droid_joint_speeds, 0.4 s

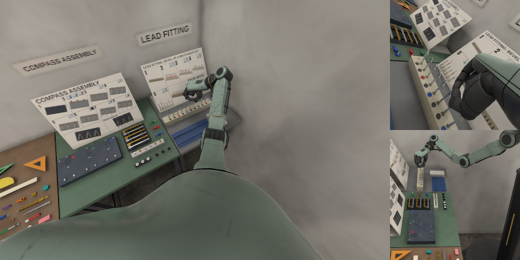R joints -3 45 65 51 -99 -69, 711 203 909, -1 23 -97, 6 97 23, 0, tips 22 50 128, 26 63 129, 8 54 76, -13 51 67. Torso joints 564. Base. Head 14 56. Camera 95 16 1532, 54 14 -83, 25 -97 0

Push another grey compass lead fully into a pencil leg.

[-0.03, -0.04, 0.14, 0.01, -0.04, 0.09, 1.00, 0.000, 0.000, 0.000, 0.000, 0.000, 0.000, 0.000, 0.000, 0.000, 0.000, 0.000, 0.000, 0.000, 0.000, 0.000, 0.000, 0.00, 0.00]
